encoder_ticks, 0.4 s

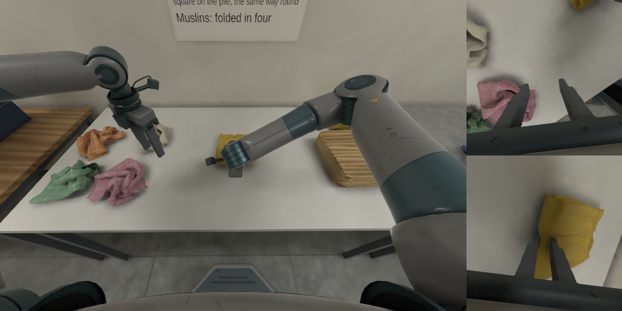R joints 92 14 -115 120 -135 82 27, 581 -7 28, 57 0 -82, 82 0 57, 21. L joints 108 54 -101 121 100 -87 35, 508 274 187, 0 0 -100, -51 -86 0, 58. Torso joints 662. Base. Head 0 49. Camera 134 2 584, 66 0 -75, 0 -100 0
3090,2203,737,3408,511,2976,2359,21,3276,2663,896,3426,3191,1055,2450,58,662,0,0,2048,2048,2602

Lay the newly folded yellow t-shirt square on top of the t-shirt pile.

3085,2200,734,3414,505,2983,2367,10,3276,2663,896,3427,3191,1055,2450,58,662,0,0,2048,2048,2601
